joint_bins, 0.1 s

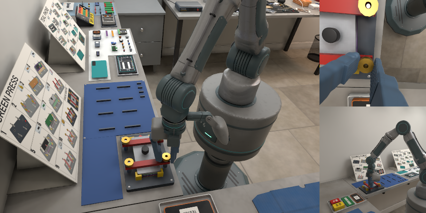R joints -20 24 118 2 39 -42, 460 163 61, -4 1 -100, -87 50 4, 25. Torso joints 106. Base. Camera 754 541 657, -41 -65 -64, -87 49 6

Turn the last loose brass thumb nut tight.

128 128 128 129 126 172 48 128 128 128 128
